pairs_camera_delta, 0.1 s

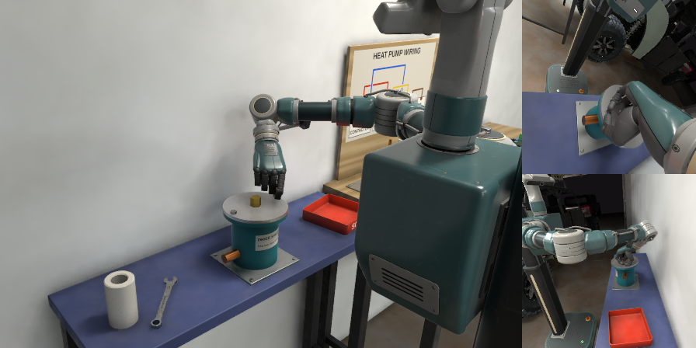R 34 59 1125, -2 95 32, 14 32 -94, 2, tips 18 34 105, 19 58 108, 7 45 63, -10 43 55, -22 42 51. Camera 1407, 2 -93 -38

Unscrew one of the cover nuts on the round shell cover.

position x=+2 y=+1 z=+0 rotation rx=+0.3 ry=-1.6 rz=-1.5 grip=-2 thumb thumb_x=+0 thumb_y=+2 thumb_z=-1 index index_x=+1 index_y=-5 index_z=-2 middle middle_x=+0 middle_y=+0 middle_z=+0 ring ring_x=+0 ring_y=+0 ring_z=+0 little little_x=+0 little_y=+0 little_z=+0
